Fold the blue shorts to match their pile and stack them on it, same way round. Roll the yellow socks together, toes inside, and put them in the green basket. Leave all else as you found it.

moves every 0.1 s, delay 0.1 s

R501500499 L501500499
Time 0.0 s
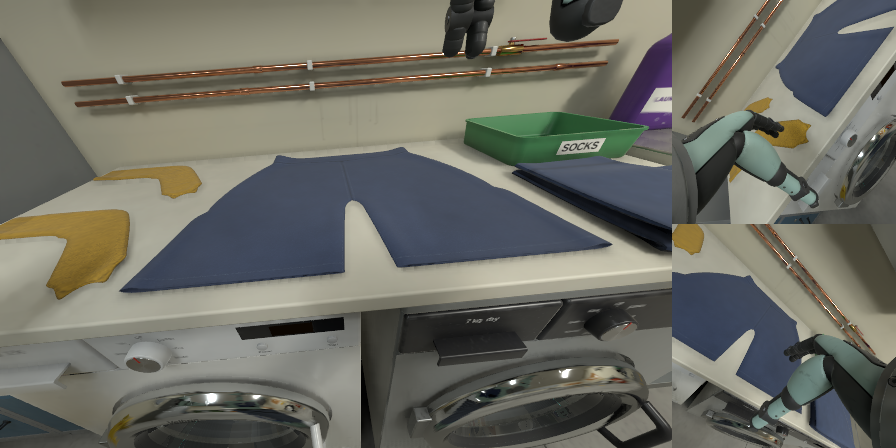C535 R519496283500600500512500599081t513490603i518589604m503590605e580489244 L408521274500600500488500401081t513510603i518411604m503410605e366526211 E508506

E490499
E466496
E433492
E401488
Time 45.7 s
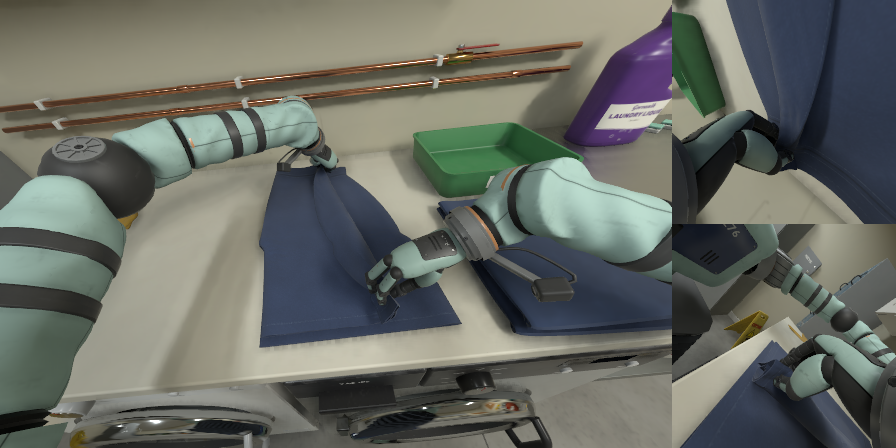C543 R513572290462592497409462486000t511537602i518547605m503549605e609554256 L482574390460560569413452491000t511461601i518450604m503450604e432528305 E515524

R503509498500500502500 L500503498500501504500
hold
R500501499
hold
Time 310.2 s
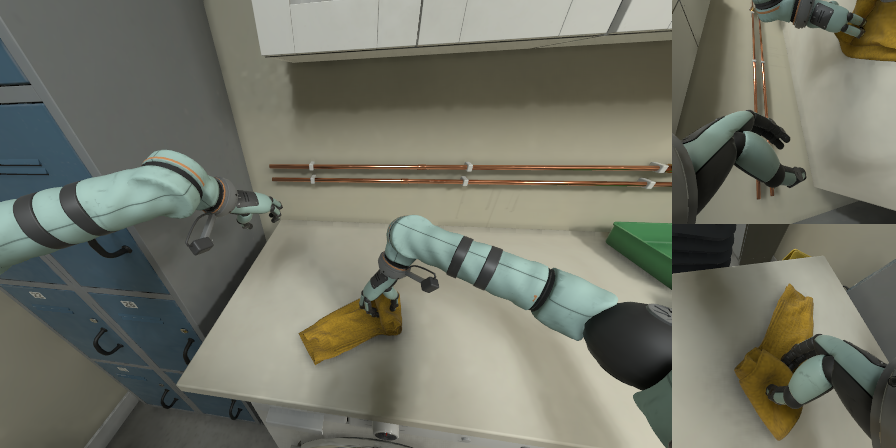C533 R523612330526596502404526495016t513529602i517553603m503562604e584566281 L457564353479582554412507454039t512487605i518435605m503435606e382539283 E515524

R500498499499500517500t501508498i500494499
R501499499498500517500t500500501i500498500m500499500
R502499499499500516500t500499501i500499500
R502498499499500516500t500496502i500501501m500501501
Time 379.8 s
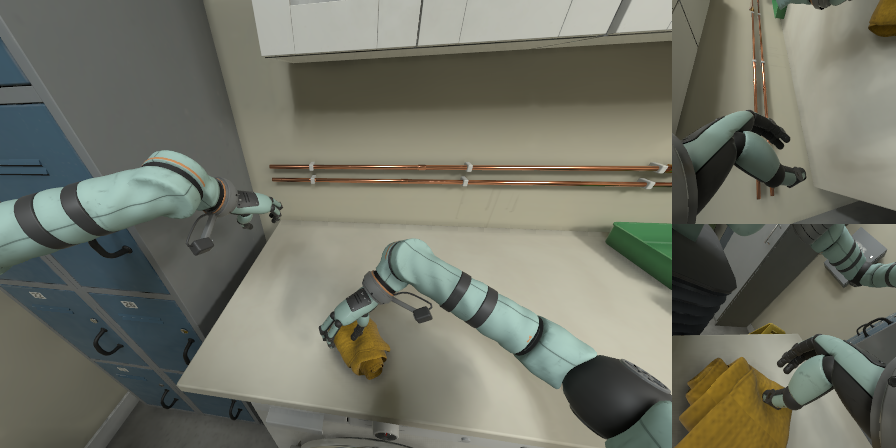C533 R499608312480598494407479469035t513516604i518564606m504564606e581584277 L457564353479582554412507454039t512487605i518435605m503435606e382539284 E515524

Rt500499500
hold
hold
hold
hold
hold
Rt499500501
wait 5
Ri500499500m500499500 L501500499
R502496498500500499500t500501500 L504504497498500500500
R503492498500500498500 L507508496496501499500t500499500m500501500
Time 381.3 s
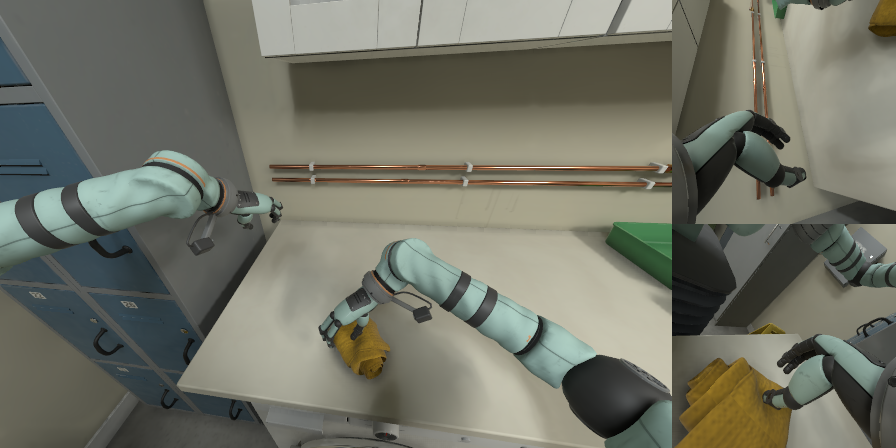C533 R500607312481598494407480469035t512515605i518563606m504563606e581583277 L458565352479583552411507454039t512487605i518435605m503435606e383539284 E515524

R504489496501499496500t501507499i500496499m500497499 L511512494495502498500t501494500i500503500m500502500
R506488494501498495500t500503500i500497500m500497500 L515516493493502498500t500497500i500502500m500503500
R508492492501498495500t500508498i500495499m500497499 L518518491491503498500t501493499i500504499m500503499
R509497491501498496500t501516496i500489498m500494499 L520519490491503498500t501484496i500511498m500507498
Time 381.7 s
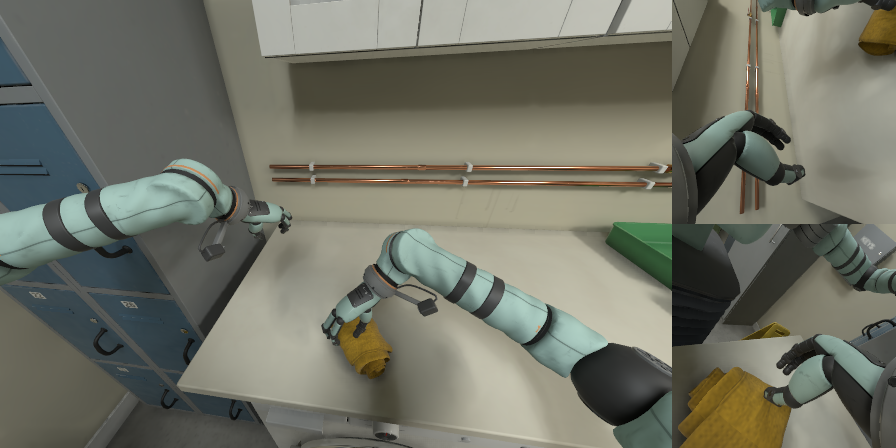C533 R502603310487599495407487467028t513520605i518560605m504560605e583578278 L464571350483588544410505456033t513483604i518437605m503438605e385542288 E515524

R510500489502498496500t500501500i500499500m500499500 L521518490491503498500t500499500i500501500m500501500
R511501486502497496500t501508498i500495499m500497499 L521518490490503498500t500492499i500505500m500504500
R512501484501497496500t499495502i500502501m500499501 L522517489490503498500t499506502i500498501m500500501
R512502482501497496500t500502500i500498500m500498500e511502494 L522516489490503497500t500496500i500504500m500502500
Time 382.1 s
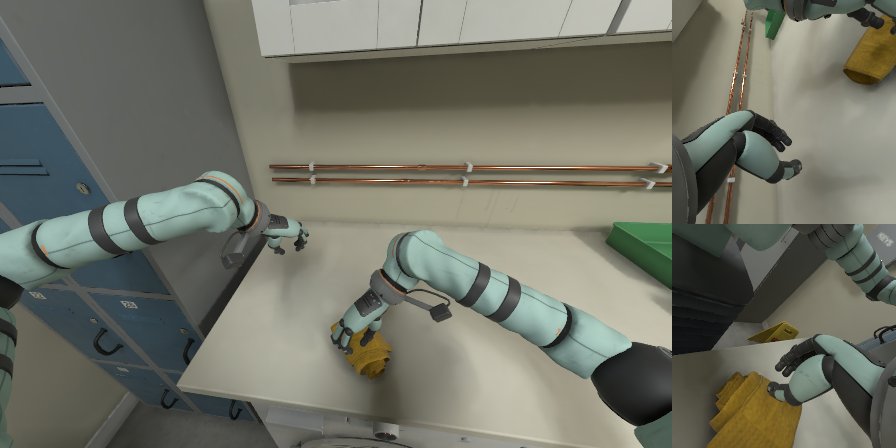C533 R508603303494600498408494462016t513527603i518554605m504557605e588577277 L475581344488595529408501461022t513476604i518442605m503441605e390547295 E515524

R513504480501497496500t501512496i499491498m500495499 L522516489491502497500t500504501i500500501
R513504479501498496500t500500501i500498501m500497500 L523516489491502497500t500494499i500503500m500503500
R511504482501498497500t500504499i500498499m500498499 L523515488491502497500t500502500i500501500m500502500
R508504487t501511497i500493498m500495499 L523514488492501497500t500494499i500504499
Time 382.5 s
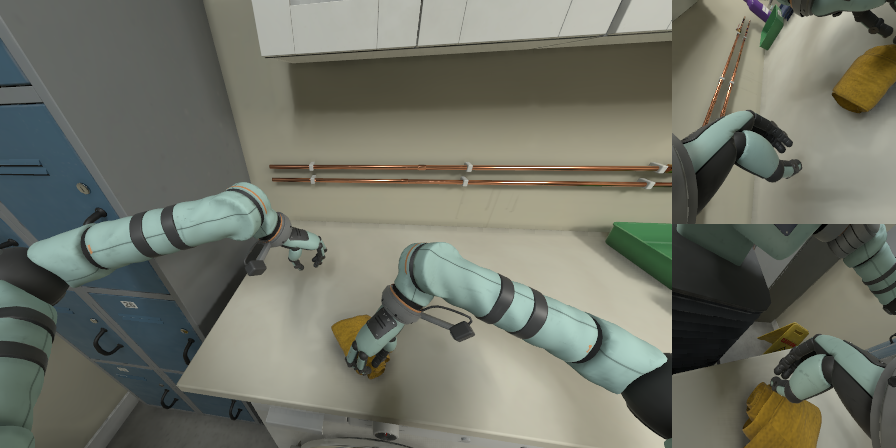C533 R512604296499600500409499459009t513531603i518551605m504553605e594578273 L483587340492598518407499463018t513474604i518445605m503443605e396552301 E515524

R505502492500499499500t500498500i500499500m500500501 L524513488492501496500t501486495i500510497m500505498
Rt500506498i500495499m500498500 L524513488492501496500t500501500i500501500m500501500
Rt499489503i500506502m500502501 L522511488493501497500t500495498i500504499m500503499
L520509489494501497500t499507503i500496502m500500501
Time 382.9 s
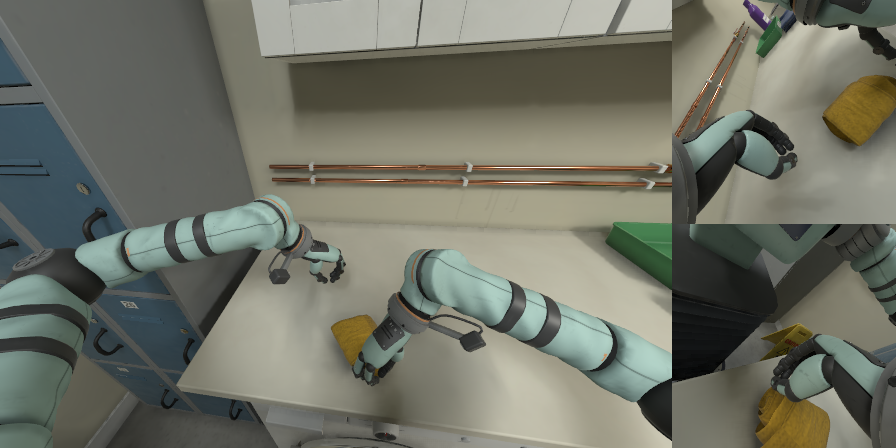C533 R514605294500600500409500459005t513532603i518549604m504552605e595578272 L495593334498600504407500464009t513469602i518449604m503446604e403556305 E515524

L515507491495501498500t500500501i500501500
L510505494497501499500t501488496i499508497m500504499
L506502496498500499500t500499500i500501500m500501500
Lt500505501i500497501
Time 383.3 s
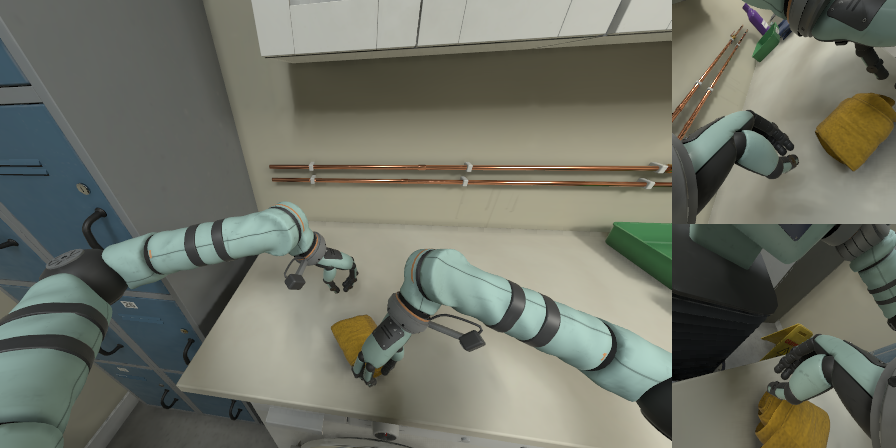C533 R514605294500600500409500459014t513526604i517553605m504553605e595578272 L499595332500600500406500465003t513465602i517452603m503448604e406558307 E515524

Lt499510503m500499501
hold
Lt500504501i500498501m500499501
R500501498 Lm500499500
R501502497500499500500 L500500499500501500500t500503500i500497500m500497500
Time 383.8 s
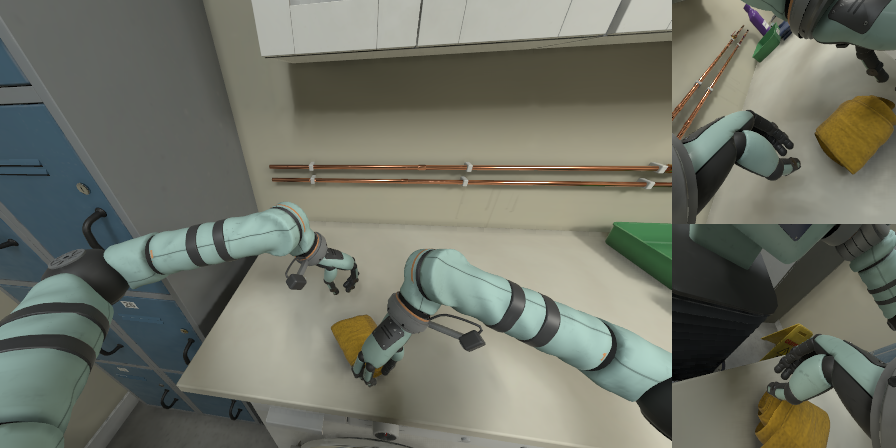C533 R514605294500600500409500459014t513526604i517553605m504553605e595578272 L499595332500600500406500465015t513474604i517447605m503447605e406558307 E515524

R502504497500497500500 L500502499
R503505496500497500500 L500503499501501500500
R503506496501497500500 L500504499t500504500i500496500m500497500
R502506496501496500500 L501506499500501500500t500503500i500497500
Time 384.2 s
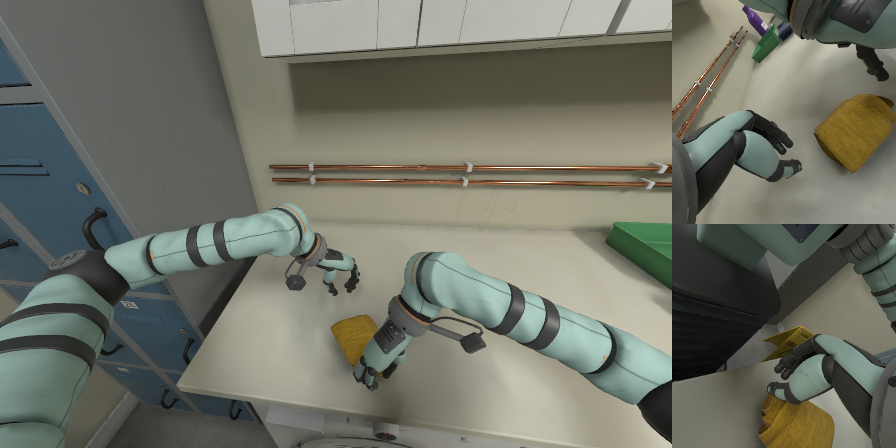C533 R515607293500600500411500455014t513526604i517553605m504553605e596579271 L499596332500600500406500466020t512477604i517445605m503444605e406559307 E515524

R502506497500496500500 L501508499500502500500t500505500i500495500m500495500
R501507498500496500500 L501509499t500502500i500498500m500498500
R500507498500496500500 L501511499500501500500t500505500i500495500m500495500
R500507499500497500500 L501512499500501500500t500502500i500498500m500498500
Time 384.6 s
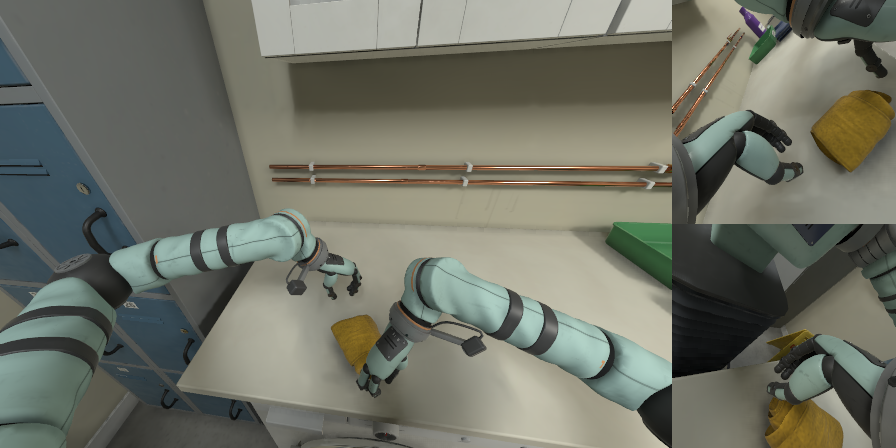C533 R515610292500600500414500450014t513526604i517553605m504553605e595581271 L500599332500600500405500468028t512481604i518440605m503441605e407562307 E515524

R500508499500497500500 L501513499500501500500t500506500i500495500m500495500
R500509499500496500500 L501515498501502500500t500502500i500498500m500498500
R500509500500496500500 L502521496t500505500i500495500m500495500
R500508500501497500500 L502524495500501500500t500502500i500498500m500498500
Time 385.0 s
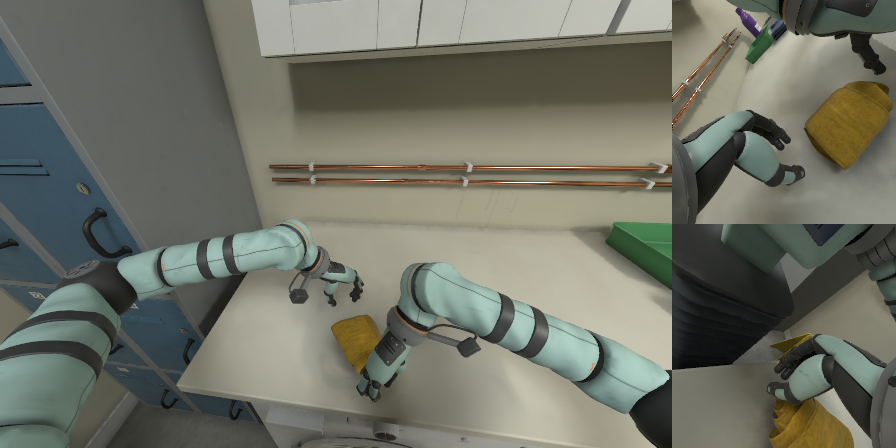C533 R515613293500600500416500445014t513526604i517553605m504553605e594583271 L500606331500600501404500471036t512485604i518436605m503436605e407566307 E515524

R500506500501498500500 L502523495500501500500t501504500i500497500m500496500
R499504500500498500500 L502519496500501499500i500498500
R499502500 L501511497
R500501500 Lt500501500
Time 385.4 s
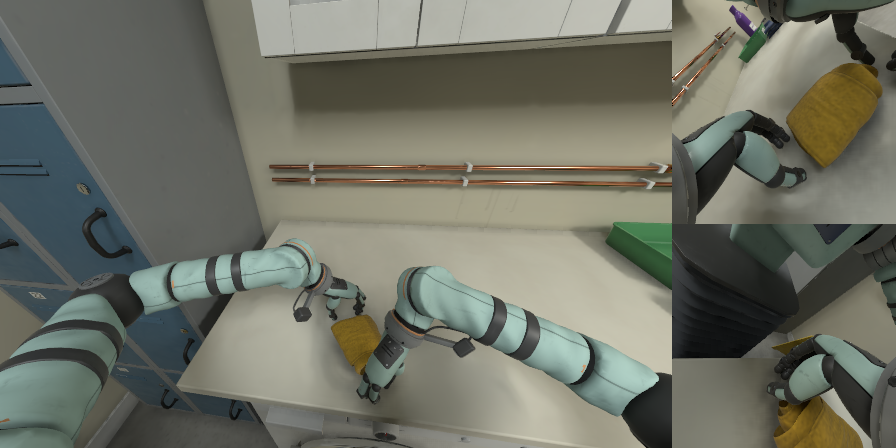C533 R515616293500600500418500442014t513526604i517553605m504553605e593584271 L501616330501600500404501472043t513488604i518433605m503432605e407571306 E515524

hold
hold
R500500500 L500500499
R499500501
R499500503
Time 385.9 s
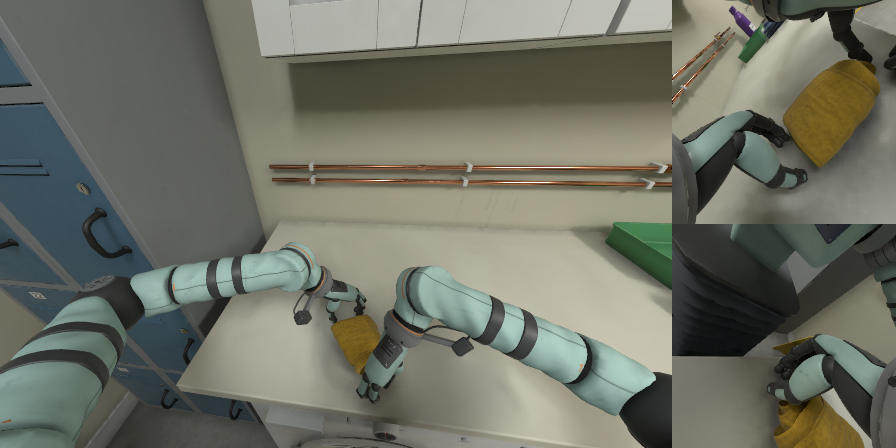C533 R515616293500600500418500442014t513526604i517553605m504553605e592584271 L501616330501600500404501472044t513489604i518433605m503432605e407571306 E515524

R499500504
R498500504
R498500503
R498500503
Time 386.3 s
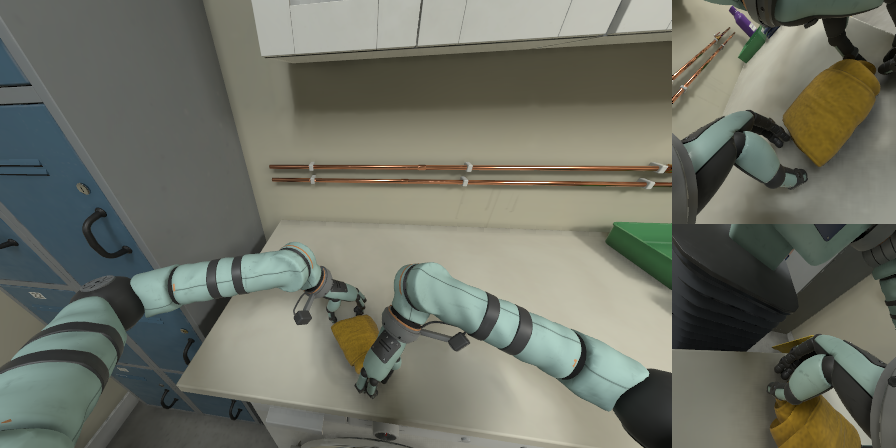C533 R514616295500600500418500442014t513526604i517553605m504553605e591583272 L501616330501600500404501472044t513489604i518433605m503432605e407571306 E515524

R498500504
R498500504
R498500504
R499500504
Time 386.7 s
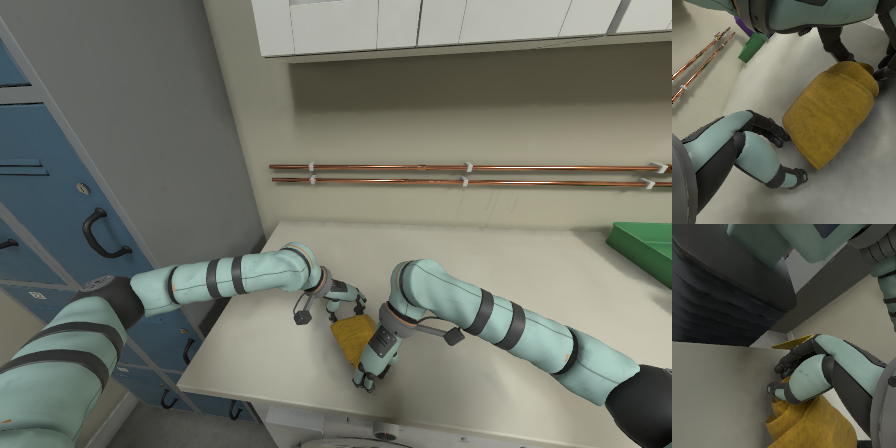C533 R513616298500600500418500442014t513526604i517553605m504553605e589583273 L501616330501600500404501472044t513489604i518433605m503432605e407571306 E515524

R499500504
R498500504
R498500503
R499500502501500499500
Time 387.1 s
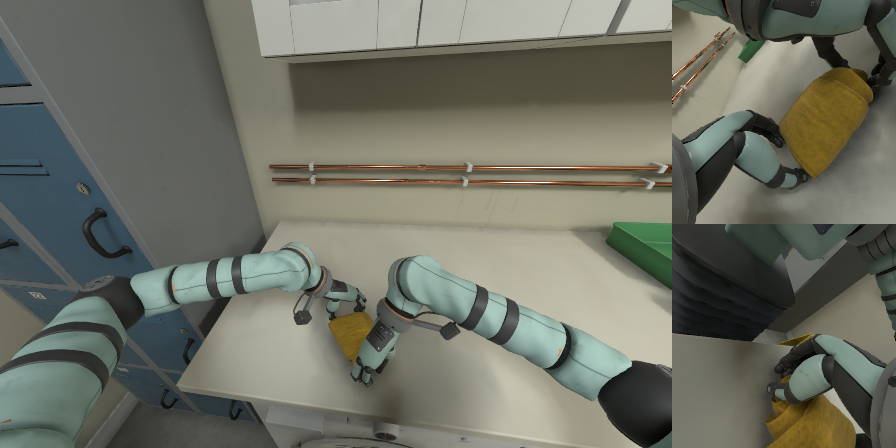C533 R513616300500600500418500442014t513526604i517553605m504553605e588582274 L501616330501600500404501472044t513489604i518433605m503432605e407571306 E515524

R499500502
hold
hold
hold
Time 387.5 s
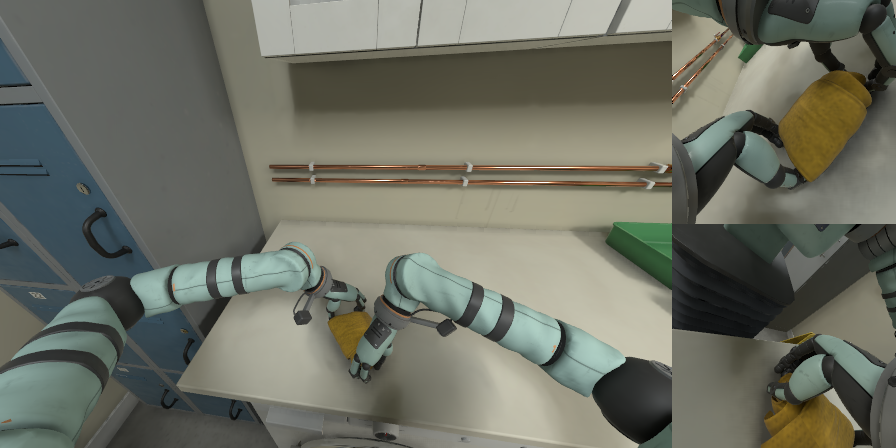C533 R512616301501600501418501442014t513526604i517553605m504553605e587582275 L501616330501600500404501472044t513489604i518433605m503432605e407571306 E515524

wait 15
R500500500
R500500501
R499500502
R498500502
R498500503
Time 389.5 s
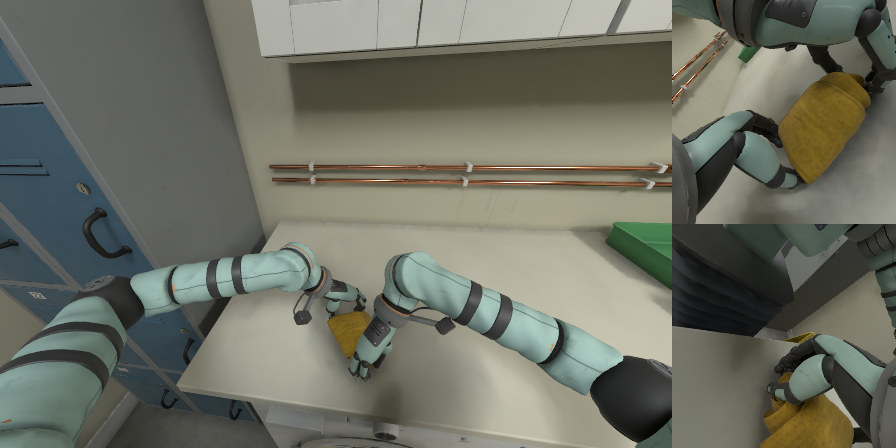C533 R512616302501600500418501442014t513526604i517553605m504553605e587582275 L501616330501600500404501472044t513489604i518433605m503432605e407571306 E515524

R499500503500500501500
R499500503
R499500503
R499500503
